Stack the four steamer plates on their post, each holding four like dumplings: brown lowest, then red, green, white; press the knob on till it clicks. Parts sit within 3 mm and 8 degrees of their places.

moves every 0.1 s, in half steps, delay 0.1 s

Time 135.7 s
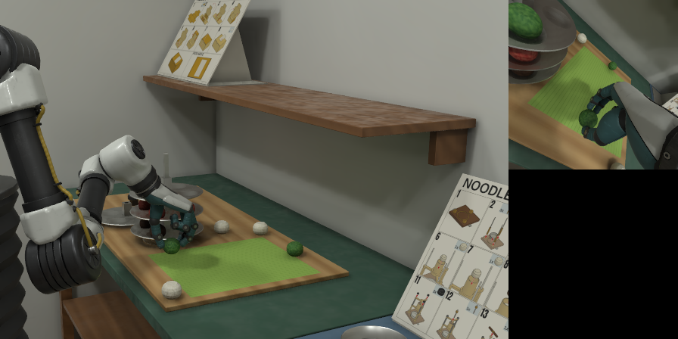C512 R460607591500600500588500548030t515523625i524568625m506568626r490541560l479540555e426588503

R503420580500476500500r500501499
R506424584500474500500
R506428588500474500500
R504434592500474500500
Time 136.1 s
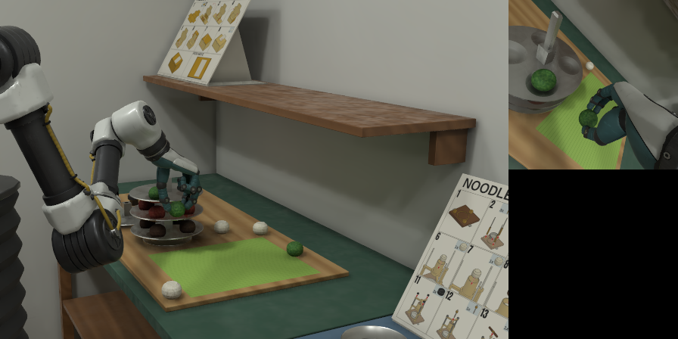C512 R462592608500600500578500562030t515523625i524568625m506568625r490542559l479540554e431587523

R502444594500472500500
R503456600500468500500
R502466596502470500500t500508498m500496499
R501474582502476500500t500509498i499496499r499500499l500501499
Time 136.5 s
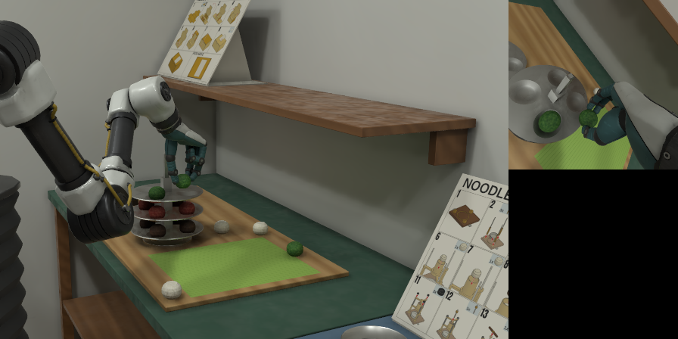C512 R464582628500600499563501577030t515523625i524568625m506568625r490542559l479540554e432581545

R500484554502484500500t500508498
R499492522r500500498
R498496502
hold
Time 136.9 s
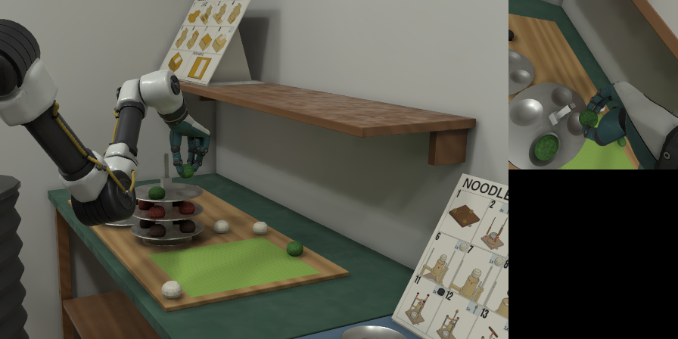C512 R464579638500600500555500583029t515524624i524568625m506567625r490542558l478541553e431577555

hold
R498528498
R498558498
R498560496
